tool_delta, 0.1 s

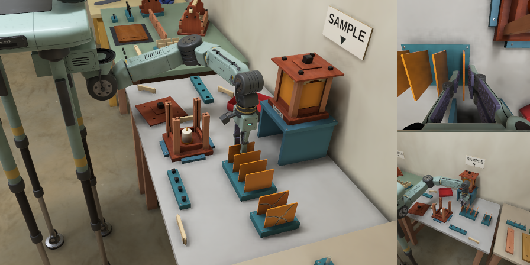R 160 771 976, 0 100 0, -29 0 96, 19. Base. Camera 859, 1 59 81, 100 -2 0

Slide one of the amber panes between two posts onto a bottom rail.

R500500500500500500481 B500500500
